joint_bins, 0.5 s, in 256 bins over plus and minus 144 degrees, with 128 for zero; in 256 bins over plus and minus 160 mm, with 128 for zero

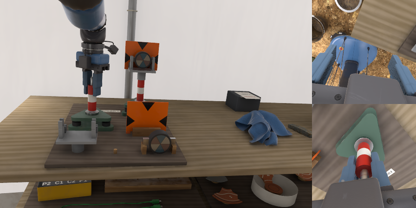R joints 13 46 41 0 -87 -145, 663 -352 134, 0 1 -100, 75 66 1, 26. L joints -30 31 84 0 -115 30, 530 -46 225, 0 0 -100, 0 -100 0, 94. Torso joints 818. Base. Camera -124 -232 348, 87 -39 -30, -38 -92 8

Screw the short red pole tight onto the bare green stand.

128 128 127 128 128 179 55 128 128 128 128 128 128 255 128 128 128 128
